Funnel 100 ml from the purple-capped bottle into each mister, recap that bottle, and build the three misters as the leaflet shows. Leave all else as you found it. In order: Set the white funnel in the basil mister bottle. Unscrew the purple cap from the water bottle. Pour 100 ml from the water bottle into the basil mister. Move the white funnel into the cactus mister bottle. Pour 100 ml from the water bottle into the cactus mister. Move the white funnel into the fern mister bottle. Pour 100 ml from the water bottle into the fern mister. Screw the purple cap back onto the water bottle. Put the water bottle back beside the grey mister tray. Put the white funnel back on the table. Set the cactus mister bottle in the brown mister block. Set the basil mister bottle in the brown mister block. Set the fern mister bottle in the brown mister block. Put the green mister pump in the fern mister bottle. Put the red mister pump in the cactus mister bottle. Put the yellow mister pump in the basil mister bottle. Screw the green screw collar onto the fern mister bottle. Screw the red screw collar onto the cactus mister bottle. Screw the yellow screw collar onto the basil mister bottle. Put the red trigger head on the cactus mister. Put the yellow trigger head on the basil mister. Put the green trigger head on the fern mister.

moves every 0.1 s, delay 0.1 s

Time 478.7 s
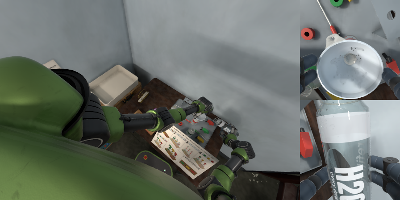C558 R646715318533540585550416520049t500467645i512532646m488532646e566656227 L603716345500600500596500527085t500551646i512449647m488448647e512632302

Lt500495500i500505500m500504500
Lt500499500i500501500m500501500
Lt500495500i500504500m500503500
Lt500490500i500507500m500507500
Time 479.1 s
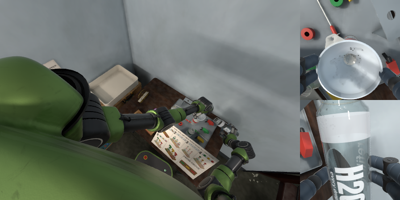C558 R646715318533540585550416520049t500467645i512532646m488532646e566656227 L603716345500600500596500527082t500549645i512451647m488450647e512632302

Lt500488499i500509500m500509500
hold
L499493499t500488499i500511500m500511500
L499486499
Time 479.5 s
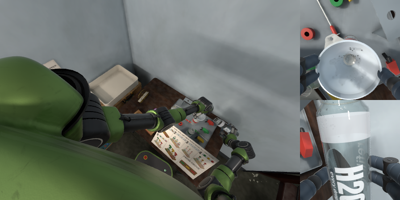C558 R646715318533540585550416520049t500467645i512532646m488532646e566656227 L603715345500600500596500527079t500547645i512451647m488450647e512632302

L499476499t500489500
L498469499
L498469499
L498473499
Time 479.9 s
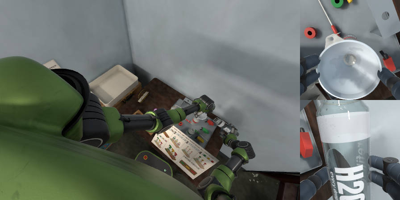C558 R646715318533540585550416520049t500467645i512532646m488532646e566656227 L603709345500600500596500527078t500547645i512452647m488451647e511634301

L498482500
hold
hold
hold
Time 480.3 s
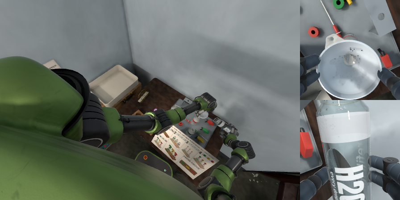C558 R646715318533540585550416520049t500467645i512532646m488532646e566656228 L603704345500600500596500527078t500547645i512452647m488451647e509636301

L498498499
hold
hold
L498493499500501500500
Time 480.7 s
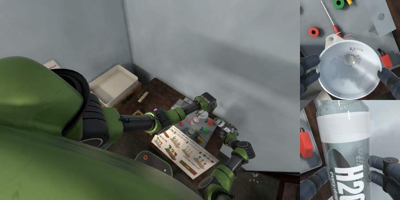C558 R646715318533540585550416520049t500467645i512532646m488532646e566656227 L603703345500600500596500527078t500547645i512452647m488451647e509636300

L496487498500502501500
L490481493500505501500
L481481487500509502500
L468488477500514502500
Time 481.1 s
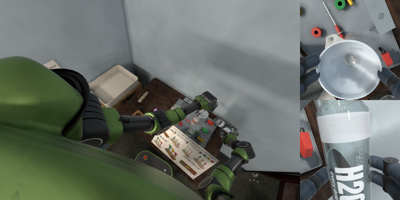C558 R646715318533540585550416521049t500467645i512532646m488532646e566656227 L600699344499600500597501523078t500547645i512452647m488451647e507638299

L455498468500519502500
L446506461501523502500
L442510458501525501500
L441510457501526501500
